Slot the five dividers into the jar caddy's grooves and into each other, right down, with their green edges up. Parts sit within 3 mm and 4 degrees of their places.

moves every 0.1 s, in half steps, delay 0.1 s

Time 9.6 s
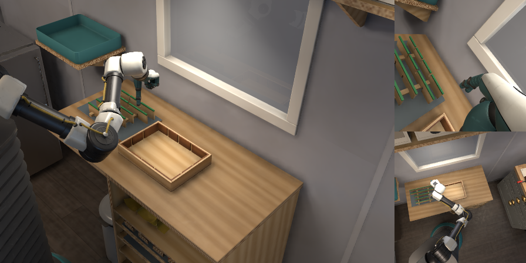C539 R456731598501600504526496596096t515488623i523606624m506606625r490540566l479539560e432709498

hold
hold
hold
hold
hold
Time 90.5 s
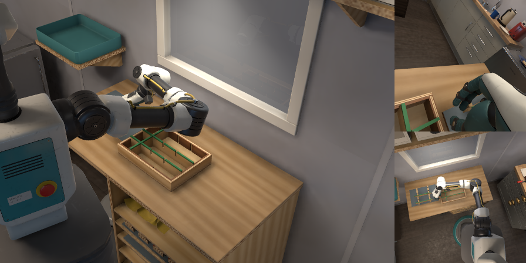C539 R444754583495600500400495507016t515531624i523562625m506562625r490540566l479539560e499694511

B518515477
B524520470
B530524464
B536528457
B540531451
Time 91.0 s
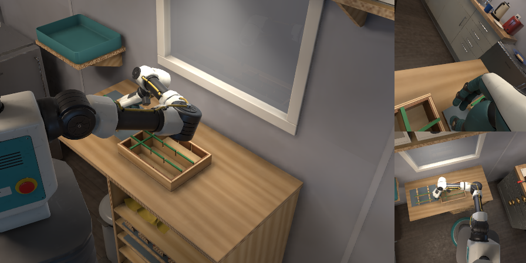C539 R443754582495600501401495516016t515531624i523562625m506562625r490540566l479539560e491694506

B543533447
B547536443
B550538440
B551539438
B552539437
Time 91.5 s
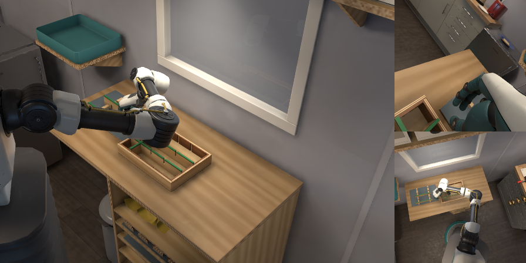C539 R444754583496600502407495537016t515531624i523562625m506562625r490540566l479539560e474694498

B552540437
B552540437
B550538439
B548536442
B544533447
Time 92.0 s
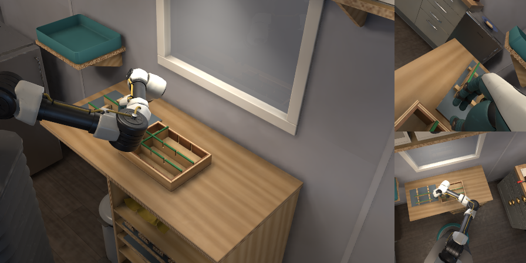C539 R444754584496600503419496558016t515531624i523562625m506562625r490540566l479539560e453694494

B540531452
B536528456
B530524463
B525520469
B519515476
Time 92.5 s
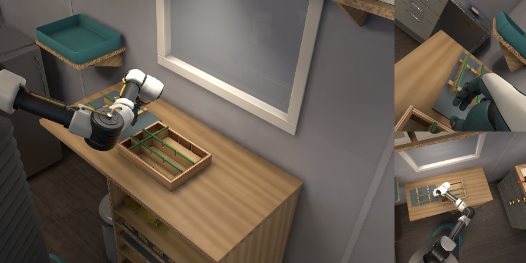C539 R444755585497600503430496571016t515531624i523562625m506562625r490540566l479539560e438694494

B513510484
B506505492
hold
hold
hold
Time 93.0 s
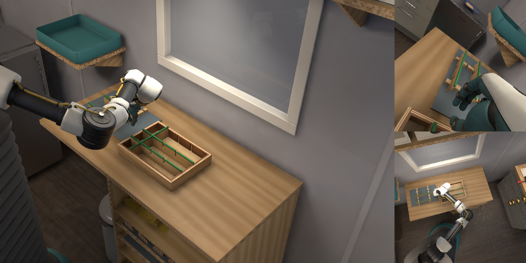C539 R445755585497600503434496575016t515531624i523562625m506562625r490540566l479539560e433694495

hold
hold
hold
hold
hold
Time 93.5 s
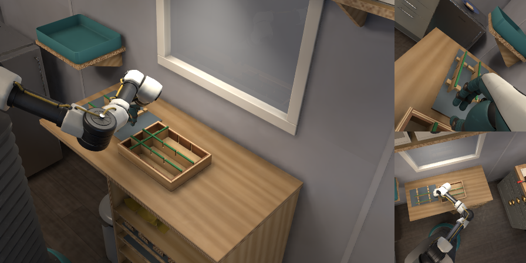C539 R444754585497600503434496575016t515531624i523562625m506562625r490540566l479539560e433694495

R497496501500502500500
R491496511500510500500
R485498521500520500500
R477500530500530500500
R475498534500536500500
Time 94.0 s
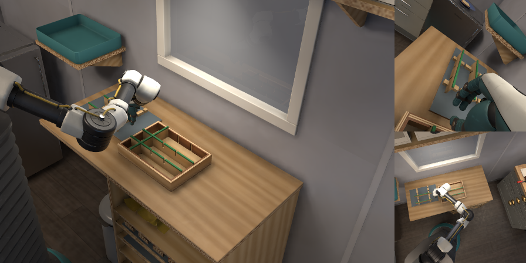C539 R443755587497600503439495579016t515531624i523562625m506562625r490540566l479539560e433695495

R473498537501538498500
R471498536501538498500
R470500533500540500500
R473500533500540500500
R473502533500540500500
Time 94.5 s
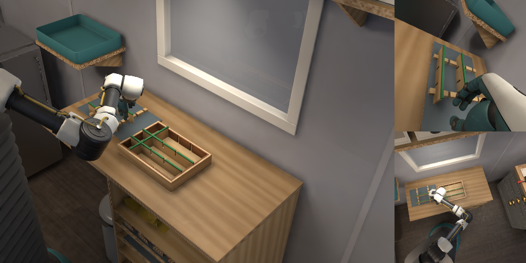C539 R437755595498600504468496595016t515531624i523562625m506562625r490540566l479539560e428704494

R471502532501538498500
R471500532501538498500
R471502529500538500500
R472502527500540500500
R472504527499538497500
